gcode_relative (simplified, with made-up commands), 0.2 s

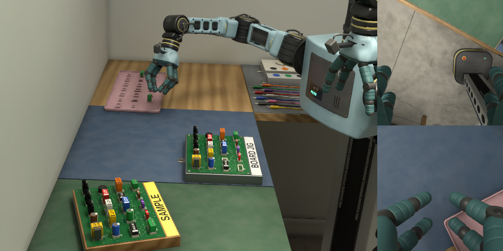R 481 -403 102, 41 31 -86, 59 -81 -1, 20, tips 19 -18 131, 19 18 131, -19 18 131, -19 -18 131. L 402 402 355, 0 0 -100, 0 -100 0, 112, tips 19 66 131, 19 -66 131, -19 -66 131, -19 66 131. Base. Camera 1200 1217 755, -42 -81 -40, -90 44 5

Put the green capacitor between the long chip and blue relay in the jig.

T1 G91 G1 X-3.2 Y-44.8 Z-11.0 A0.5 B0.1 C-7.3 S20.2
